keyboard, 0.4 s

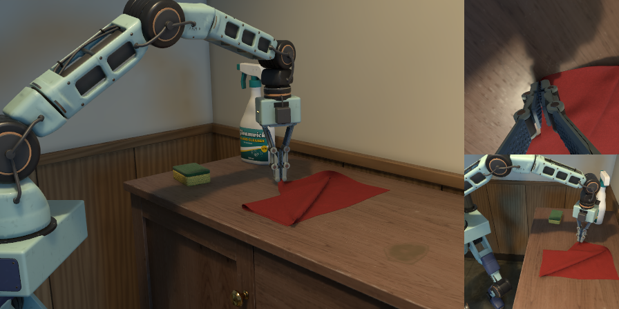R 95 400 1440, 0 100 0, 98 0 21, 2. Camera 429, -1 24 97, 100 5 0

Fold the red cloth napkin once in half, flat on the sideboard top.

> d45 r60 s27 e6 z3
